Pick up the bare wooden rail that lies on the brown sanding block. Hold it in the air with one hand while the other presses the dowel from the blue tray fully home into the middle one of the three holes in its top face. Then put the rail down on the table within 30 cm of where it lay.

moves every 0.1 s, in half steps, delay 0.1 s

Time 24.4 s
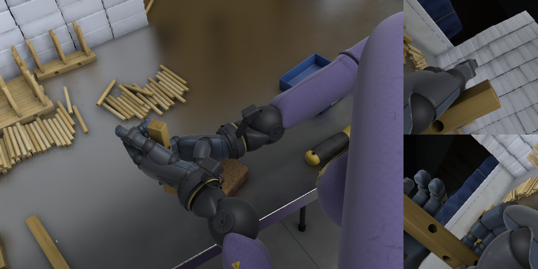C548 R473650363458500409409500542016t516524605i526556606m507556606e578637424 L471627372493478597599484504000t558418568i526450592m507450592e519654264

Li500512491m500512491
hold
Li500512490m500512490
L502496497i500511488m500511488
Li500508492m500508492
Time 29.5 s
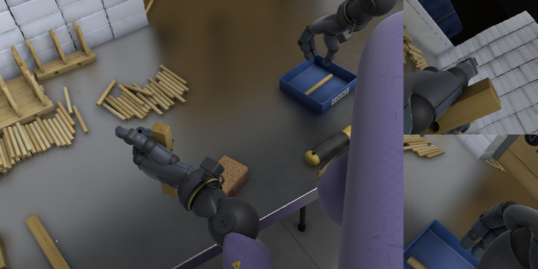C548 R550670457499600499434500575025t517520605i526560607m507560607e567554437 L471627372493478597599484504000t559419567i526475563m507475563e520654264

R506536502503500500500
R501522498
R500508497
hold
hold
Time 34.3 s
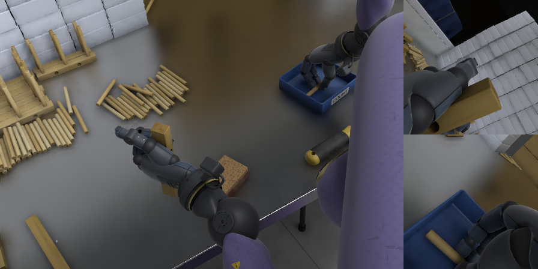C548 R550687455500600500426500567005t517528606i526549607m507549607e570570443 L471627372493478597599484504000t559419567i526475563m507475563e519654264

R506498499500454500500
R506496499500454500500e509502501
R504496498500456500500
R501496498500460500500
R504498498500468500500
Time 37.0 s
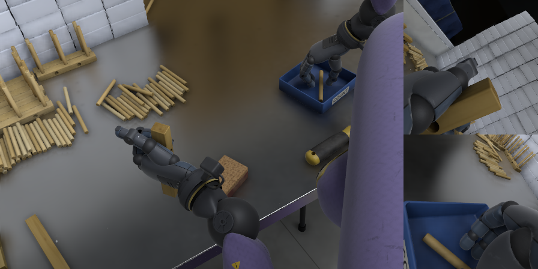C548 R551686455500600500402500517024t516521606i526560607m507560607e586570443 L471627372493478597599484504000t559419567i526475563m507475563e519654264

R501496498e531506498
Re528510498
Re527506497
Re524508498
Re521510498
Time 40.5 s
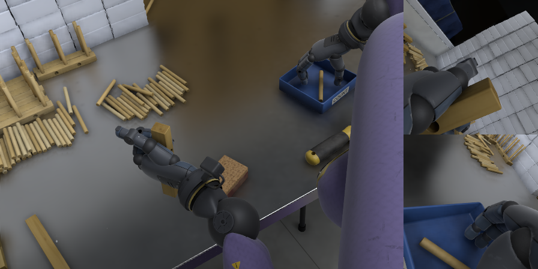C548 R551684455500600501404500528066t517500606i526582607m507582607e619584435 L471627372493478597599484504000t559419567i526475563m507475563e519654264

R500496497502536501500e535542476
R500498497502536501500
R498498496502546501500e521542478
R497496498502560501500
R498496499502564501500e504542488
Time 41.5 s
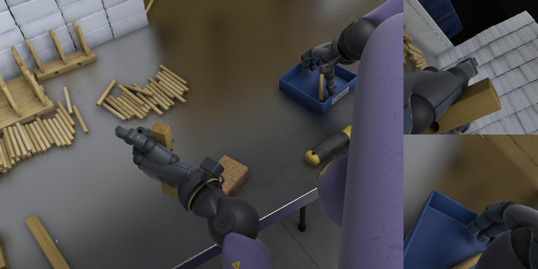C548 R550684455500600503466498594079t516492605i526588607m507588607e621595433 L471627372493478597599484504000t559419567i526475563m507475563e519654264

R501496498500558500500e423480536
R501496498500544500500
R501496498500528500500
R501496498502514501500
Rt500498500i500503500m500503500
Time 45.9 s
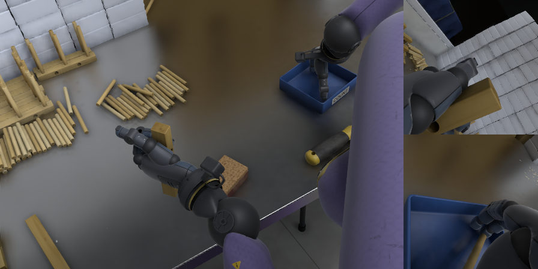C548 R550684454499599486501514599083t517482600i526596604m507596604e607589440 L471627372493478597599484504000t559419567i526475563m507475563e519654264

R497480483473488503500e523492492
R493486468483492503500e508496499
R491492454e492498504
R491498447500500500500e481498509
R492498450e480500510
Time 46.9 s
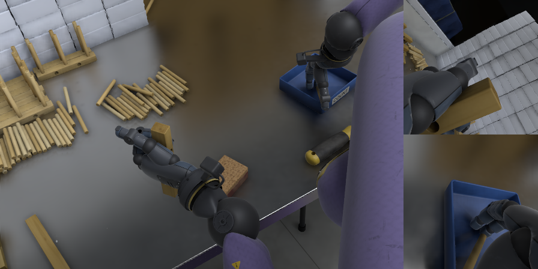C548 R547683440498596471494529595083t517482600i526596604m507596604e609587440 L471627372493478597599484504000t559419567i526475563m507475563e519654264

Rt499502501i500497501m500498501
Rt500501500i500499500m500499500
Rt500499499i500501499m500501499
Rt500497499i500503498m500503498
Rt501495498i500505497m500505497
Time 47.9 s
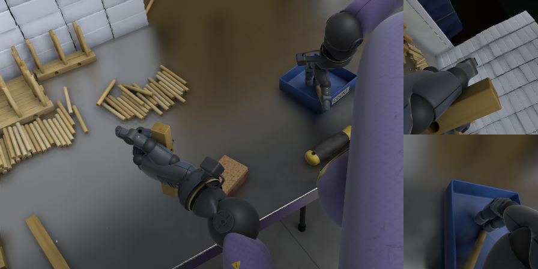C548 R547683440498596471494529595083t517475596i526605598m507605598e608587440 L471627372493478597599484504000t559419567i526475563m507475563e519654264

R501478498499488504500t500503502i500494504m500494504
R503466500501476508500t500512507i500488508m500488508
R502462501501464513500i500488507m500488507
R502474504499450519500i500488505m500488505
R503490510499440522500t500511504i500487502m500487502
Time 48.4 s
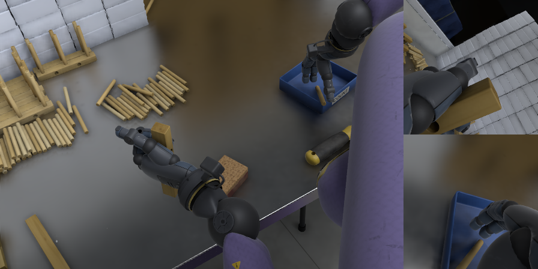C548 R547676441498595469467528590083t517486603i526592606m507592606e618584436 L471627372493478597599484504000t559419567i526475563m507475563e519654264

R505500511498434523500t500513502i500489500m500489500e521484488
R505502511496438522500i500489500m500489500e505482496
R504498508500456517500t500512500i500489500m500489500e493482503
R499496504502474511500t500511500i500488500m500488500e488484506
R500498500501482506500t500512500i500488500m500488500
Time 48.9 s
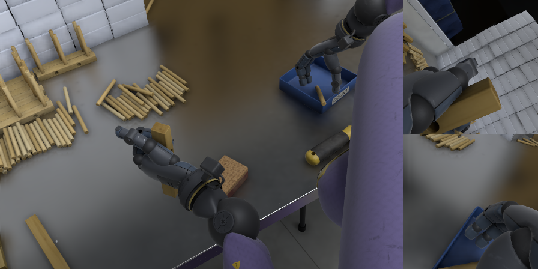C548 R548677443497594467427520565055t517504606i526574607m507574607e620579435 L471627372493478597599484504000t559419567i526475563m507475563e519654264

R502498501499486504500t500512500i500488500m500488500
R503498500499486504500t500511500i500493500m500493500
R503498500499486504500t500509500i500495500m500495500e479488509
R502498504501486506500t500500499m500498500e489496505
R503498507502486504500t500502499i500495499m500496499e513516495
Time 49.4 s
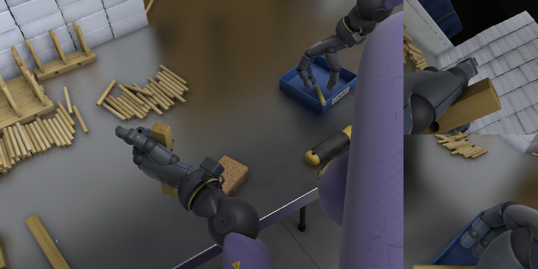C548 R548677444497594466419518555030t517517606i526563607m507563607e616576436 L471627372493478597599484504000t559419567i526475563m507475563e519654264

R503498502501486506500t500499500i500499500m500499500e528534488
R501498496499480509500t500505500i500497499m500499500
R501500498499476509500t500502500i500500501
R502500501499474509500t500502500i500497500m500499500
R502498501500474510500t500499500i500499500
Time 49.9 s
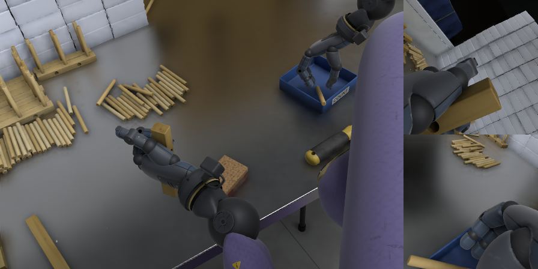C548 R548678445497594465408512538025t517519605i526561607m507561607e623585433 L471627372493478597599484504000t559419567i526475563m507475563e519654264

R502498501500474510500t500500501i500501500m500501500e501526498
R502500504500466510500i500501500m500501500
R501500506501460513500
R501498506501466513500
R502496501500478510500
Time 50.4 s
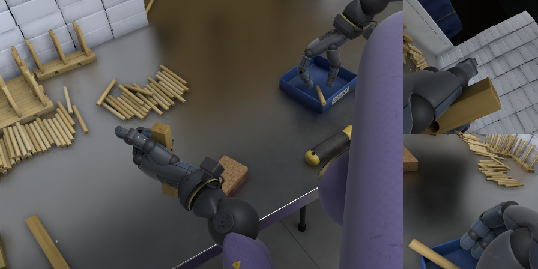C548 R548678447498593464400502510026t517519606i526561607m507561607e623594432 L471627372493478597599484504000t559419567i526475563m507475563e520654264

R501496498499490504500
hold
hold
R502500497t500501500i500499500m500499500
R505506496t500502500
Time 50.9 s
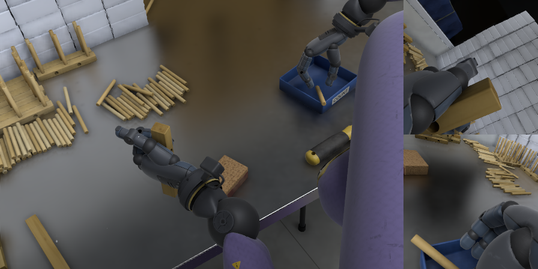C548 R548678447498593464400500505026t517520606i526561607m507561607e622595432 L471627372493478597599484504000t559419567i526475563m507475563e520654264

R506514495503500500500t500507498i500496499m500498499
R506518492t500502499i500499500m500499500
R504518491t500507499i500496499m500498500e486498509
R503518492t501510498i500493498m500497499e487498508
R503512492t501514497i500491497m500495499e486494509
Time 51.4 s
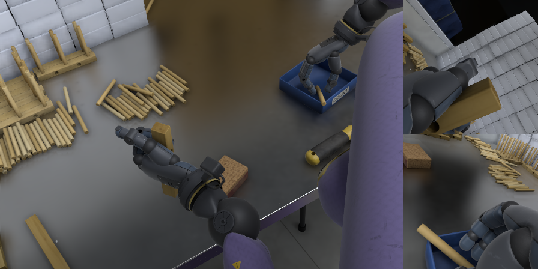C548 R549684446498594465400500505014t517527605i526557606m507557606e621596433 L471627372493478597599484504000t559419567i526475563m507475563e519654264

R499504494t500495501i500501501m500501501e486492509
Rt499490502
Rt499488502i500504502m500504502
Rt499495500i500502500m500502500
Rt500505500i500495500m500495500
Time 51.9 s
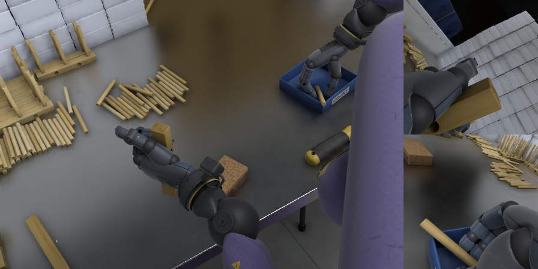C548 R549685445498594465400500505021t517521606i526558607m507558607e619595434 L471627372493478597599484504000t559419567i526475563m507475563e519654264

hold
Rt500505500i500495500m500495500
Rt500504500i500495500m500495500
Rt500504500i500495500m500495500
Rt500504500i500495500m500495500
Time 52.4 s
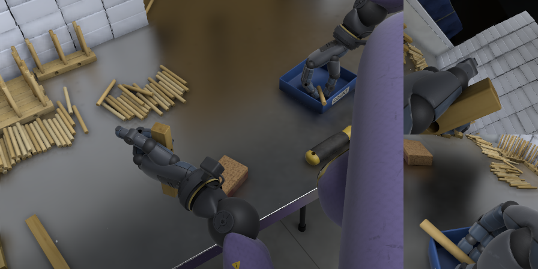C548 R549685445498594465400500505008t517528606i526551607m507551607e619595434 L471627372493478597599484504000t559419567i526475563m507475563e519654264

Rt500504499i500497499m500498499
Rt501515495i500491495m500495497
Rt503524489i500485491m500492495
Rt503526488i500483490m500491495
Rt503526488i500482491m500490496
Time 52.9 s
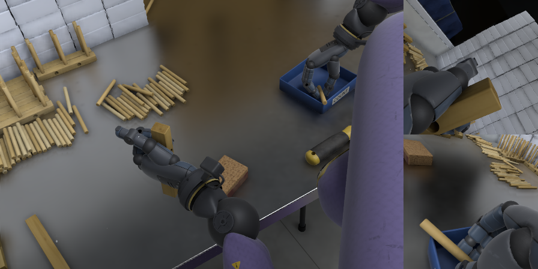C548 R549685445498594465400500505003t517530605i526549606m507549606e619595434 L471627372493478597599484504000t559419567i526475563m507475563e519654264

Rt503523489
Rt503515493i500488494
Rt500495503i500500502m500500502
Rt500496503
Rt500498503
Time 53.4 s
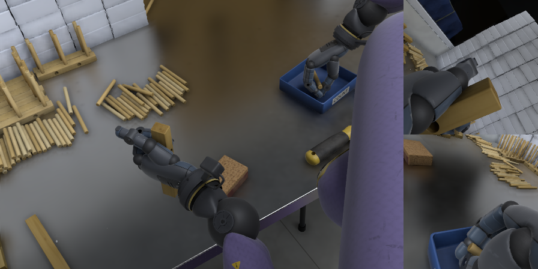C548 R549685445498594465400500505000t517536604i526545606m507545606e619595434 L471627372493478597599484504000t559419567i526475563m507475563e519654264

Rt500505499i500496498m500498499
Rt502516493i500489494m500494497
Rt503525487i500482490m500490495
Rt503523488i500483490
hold
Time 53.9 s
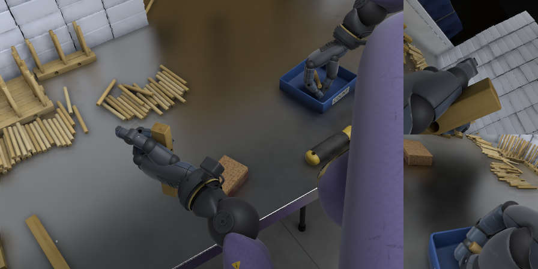C548 R549685445498594465400500505000t517539604i526543606m507543606e619595434 L471627372493478597599484504000t559419567i526475563m507475563e519654264

hold
R501498498506500499500
R501498498510500500500
R501498498517500500500
R503498500524500498500
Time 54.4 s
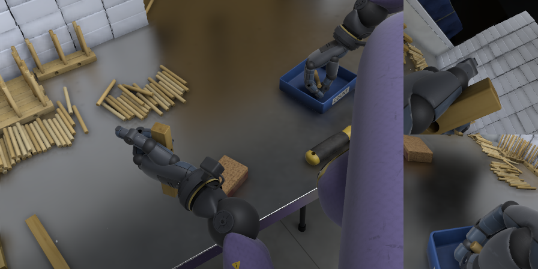C548 R549685446498596472400500505000t517539604i526542606m507543606e620593434 L471627372493478597599484504000t559419567i526475563m507475563e519654264

R503498500526500499500
R500498500523500499500
R502498501517500500500
R501498498510498500500t503520489
Rt502512494i500492495m500498498
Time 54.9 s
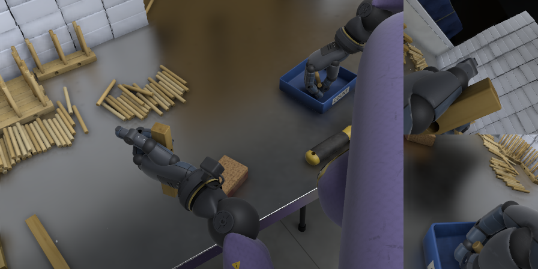C548 R549686447499599488400500505000t517539604i526542606m507543606e620590434 L471627372493478597599484504000t559419567i526475563m507475563e519654264

Rt501495499i500506499m500508500
Rt500484502i500515501m500512501
Rt500483502i500514501
Rm500510501
hold
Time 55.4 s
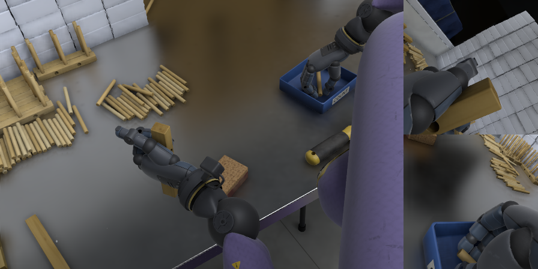C548 R549686447500599489400500504013t517526605i526555606m507555606e620589434 L471627372493478597599484504000t559419567i526475563m507475563e519654264

Ri500503500m500503500
hold
hold
R501496498503500500500t500498500i500501500m500501500
R503492500506502499500i500501500m500501500
R502488504510500500500i500501500m500501500
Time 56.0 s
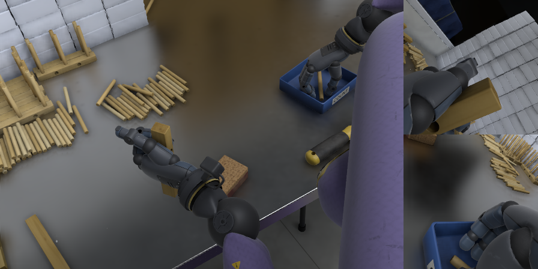C548 R549686447500599490400500504022t517522606i526559607m507559607e620589434 L471627372493478597599484504000t559419567i526475563m507475563e519654264

R502482511514500501500i500501500m500501500
R502476518516500499500
R501476526510500500500
R499482529
R500488524
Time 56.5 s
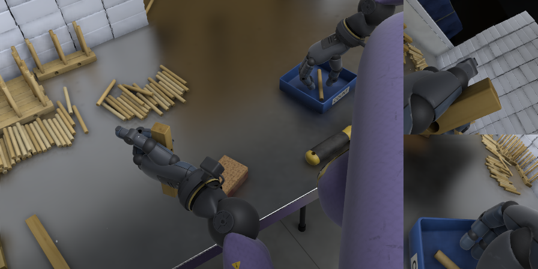C548 R549682451500600500400500505024t517520606i526560607m507560607e620584435 L471627372493478597599484504000t559419567i526475563m507475563e519654264

R501492513
R501494506
hold
hold
R502496497
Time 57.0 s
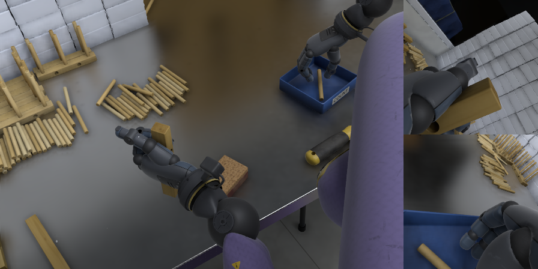C548 R549680455500600500400500505025t517520606i526560607m507560607e621585434 L471627372493478597599484504000t559419567i526475563m507475563e519654264

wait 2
Re504510498
Re509518494
Re513518492
Rt500496500i500504500m500504500e509516494
R501498498500510500500t500484500i500516500m500516500
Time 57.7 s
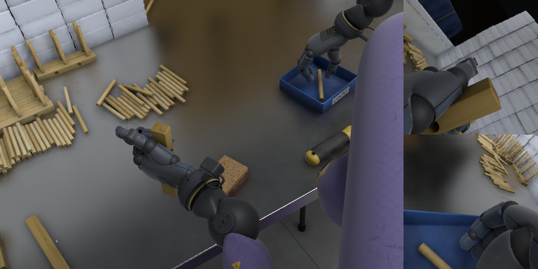C548 R549680455500600500400500505025t517520606i526560607m507560607e623587433 L471627372493478597599484504000t559419567i526475563m507475563e519654264

R503500500503520500500t500473500i500527500m500525501e490482507
R503498500503522500500m500523500
R501496498502518501500e479474512
R499498494499514502500m500505499
R500496493497512500500e500500500
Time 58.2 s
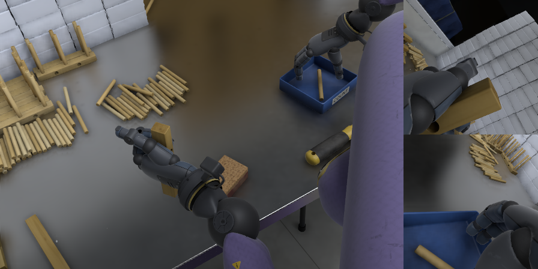C548 R550681455500600501402500520078t517494606i526587607m507587607e620583435 L471627372493478597599484504000t559419567i526475563m507475563e519654264

R499496494500514500500e508510496
R501498498502516501500
R500498500502516501500
R501498498500514500500
R501498498500514500500
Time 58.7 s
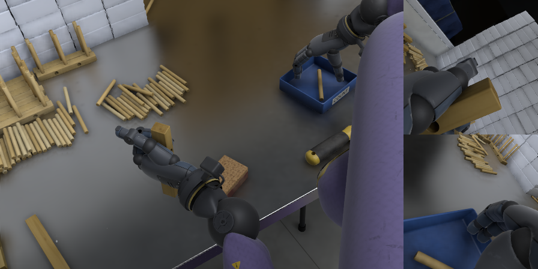C548 R549681455499600501405499531079t517493605i526588607m507588607e624587432 L471627372493478597599484504000t559419567i526475563m507475563e519654264

R501498498500516500500
R502498497500524500500
R502500497502538501500
R501500498502546501500
R500500497502542501500
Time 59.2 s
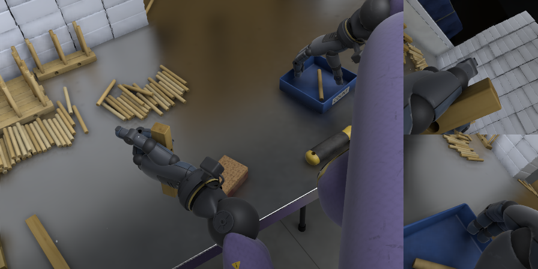C548 R550681455500600501414499551079t517493605i526588607m507588607e631598425 L471627372493478597599484504000t559419567i526475563m507475563e519654264

R500500497500532500500
R500500497500526500500
R501498498500524500500e500524490
R504496501502524501500e488486516
R504498498500524500500e473444547
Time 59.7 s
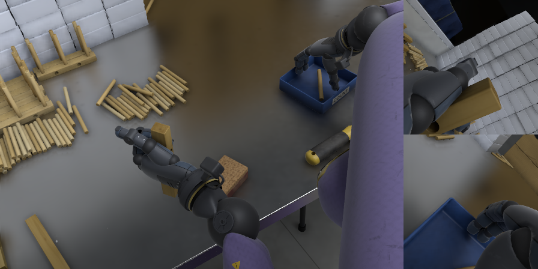C548 R549682455500600502433499575079t517493605i526588607m507588607e634610419 L471627372493478597599484504000t559419567i526475563m507475563e519654264

R502500497500526500500e461432558
R501502498500536500500e446442558
R501500498502546501500e435448557
R501500498502552501500e429462550
R503500500502556501500e423470546
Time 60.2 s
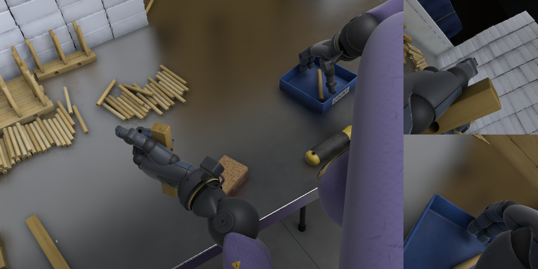C548 R550683455500600503463497593079t517493605i526588607m507588607e619594434 L471627372493478597599484504000t559419567i526475563m507475563e519654264

R503500500500556500500e423476538
R501500498500542500500
R501498498500526500500e460488518
R504498498500514500500
Rt500495498i500506499m500506499
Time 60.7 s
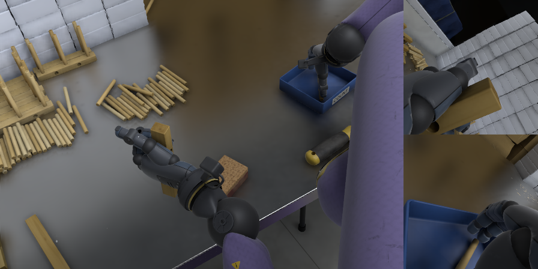C548 R550683456500600503499497600079t517493605i526588607m507588607e606590441 L471627372493478597599484504000t559419567i526475563m507475563e519654264

Rt500487494i500517492m500517492
R501496498t502484491
Rt500487493
hold
hold
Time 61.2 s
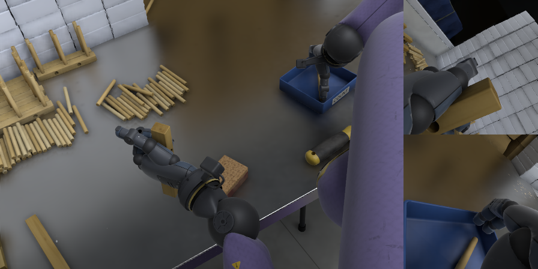C548 R550683456500600503500497600083t517477597i526605599m507605599e606590441 L471627372493478597599484504000t559419567i526475563m507475563e519654264

hold
hold
R501502498
R500508500
R500514500
R501518498
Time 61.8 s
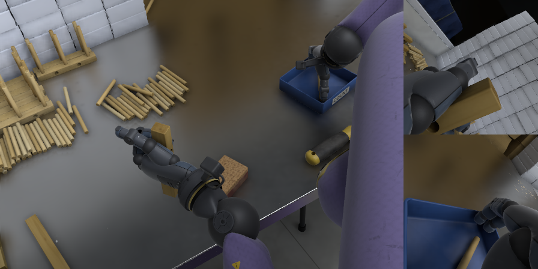C548 R550685456500600503500497600083t517476597i526605599m507605599e605590441 L471627372493478597599484504000t559419567i526475563m507475563e519654264

R501514498
R500508497
hold
hold
hold
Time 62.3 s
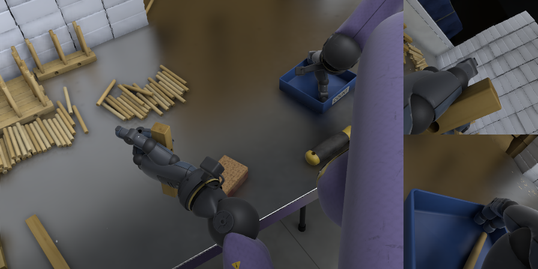C548 R550688456500600503500497600083t517476597i526605599m507605599e600590442 L471627372493478597599484504000t559419567i526475563m507475563e519654264

Rt500505503i500495504m500495504
hold
Ri500494503m500494503
Ri500494503m500494503
Rt500502501i500496502m500496502
Rt500503501
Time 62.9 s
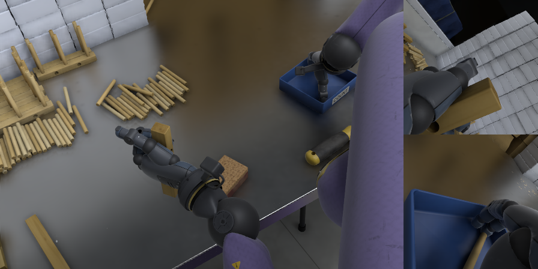C548 R550688456500600503500497600083t517480600i526598603m507598603e600590442 L471627372493478597599484504000t559419567i526475563m507475563e519654264

Rt500501500i500499500m500500499
Rt500502501i500497501m500499500
hold
Rt500504502i500495502m500497502
hold
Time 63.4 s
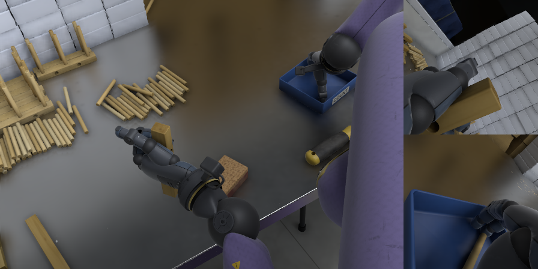C548 R550688456500600503500497600083t517482600i526597604m507597604e600590442 L471627372493478597599484504000t559419567i526475563m507475563e519654264

Rm500497501
Rt499504501i500495501m500497501
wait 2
R501496498
R501492498
R501484498490498500500e522494496
R502478497479496502500e536486491 Le502498501
R504474498470496503500e543484489
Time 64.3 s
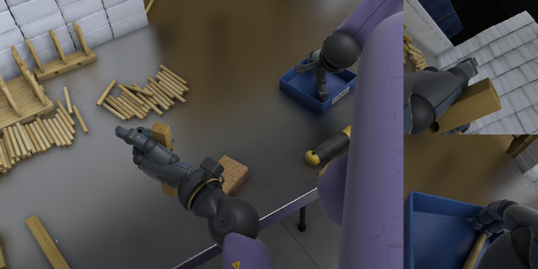C548 R549686456500600498499502600083t517483601i526597604m507597604e605589441 L471627372493478597599484504000t559419567i526475563m507475563e520654264

R501474496466494503500e540488489
R497476490469496502500e531492491
R497480480473496503500e519496491
R493486465e507498497
R492492453e495500504
